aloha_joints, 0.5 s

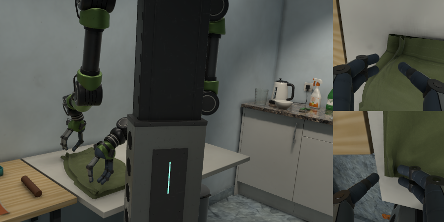R joints -75 -7 81 63 -42 99, 96 203 64, -16 30 -94, 44 -83 -34, 31, tips 0 -25 145, 12 24 147, -12 24 147. L joints 7 9 72 19 -74 106, 501 287 67, -16 31 -94, 44 -83 -35, 32, tips 0 25 145, 12 -24 147, -12 -24 146. Torso joints 816. Base. Camera -1155 361 605, 93 -32 -20, -31 -95 6
[0.131, 0.160, 1.250, 0.334, -1.298, 1.858, 0.25, 0.000, 0.025, 0.145, 0.012, -0.024, 0.147, -0.012, -0.024, 0.146, -1.304, -0.129, 1.418, 1.094, -0.729, 1.734, 0.25, 0.000, -0.025, 0.145, 0.012, 0.024, 0.147, -0.012, 0.024, 0.147, 0.816, 0.000, 0.000, 0.000]

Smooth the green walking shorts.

[0.122, 0.271, 1.018, 0.349, -1.180, 1.822, 0.25, 0.000, 0.026, 0.145, 0.012, -0.025, 0.147, -0.012, -0.024, 0.147, -1.318, -0.133, 1.348, 1.170, -0.686, 1.640, 0.25, 0.000, -0.026, 0.145, 0.012, 0.023, 0.147, -0.012, 0.023, 0.147, 0.816, 0.000, 0.000, 0.000]
